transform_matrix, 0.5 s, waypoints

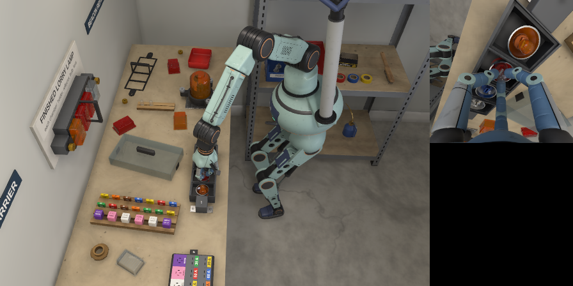R 430 373 59, 5 -3 -100, 99 -12 6, 13, tips 0 -13 146, 12 7 146, -13 7 145. Base. Camera 506 1306 1323, -8 -65 -76, -99 12 0
matrix: 0.118 0.992 0.055 0.430 0.993 -0.116 -0.029 0.373 -0.022 0.058 -0.998 0.059; gripper: 0.013; thumb: 0.000 -0.013 0.146; index: 0.012 0.007 0.146; middle: -0.013 0.007 0.145
base: 0.000 0.000 0.000

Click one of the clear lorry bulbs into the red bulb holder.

matrix: 0.118 0.992 0.051 0.430 0.993 -0.116 -0.038 0.373 -0.032 0.055 -0.998 0.049; gripper: 0.000; thumb: 0.000 0.006 0.135; index: -0.013 -0.007 0.128; middle: 0.013 -0.006 0.127
